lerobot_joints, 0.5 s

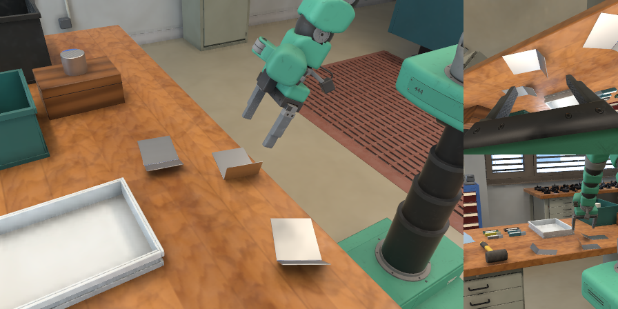R joints 11 12 -4 26 18 5 -11, 649 -96 126, 43 -8 -90, 18 98 0, 98. Torso joints 365. Camera 1044 432 555, -42 -67 -61, -86 51 4
{"j1.pos": 11.3, "j2.pos": 11.8, "j3.pos": -4.1, "j4.pos": 26.3, "j5.pos": 18.2, "j6.pos": 4.6, "j7.pos": -11.1, "grip.pos": 89, "t1.pos": 364.8}

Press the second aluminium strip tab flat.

{"j1.pos": 12.5, "j2.pos": 13.2, "j3.pos": 0.7, "j4.pos": 27.9, "j5.pos": 14.2, "j6.pos": -0.9, "j7.pos": -15.5, "grip.pos": 89, "t1.pos": 364.8}
